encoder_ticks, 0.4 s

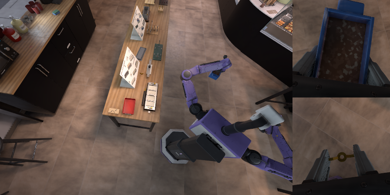R joints 107 73 60 114 45 69 40, 546 -340 170, 47 -7 -88, -15 -99 0, 49. L joints 128 64 70 100 56 99 20, 580 356 399, 47 13 -87, 27 -96 0, 85. Torso joints 823. Base. Camera -489 309 1367, 31 28 -91, 73 -68 4
3264,2873,2735,3350,2559,2834,2505,49,3504,2773,2848,3185,2682,3176,2271,85,823,0,0,2048

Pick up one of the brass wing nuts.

3265,2880,2735,3356,2556,2835,2505,39,3511,2774,2849,3189,2681,3185,2269,74,824,68,2,2095
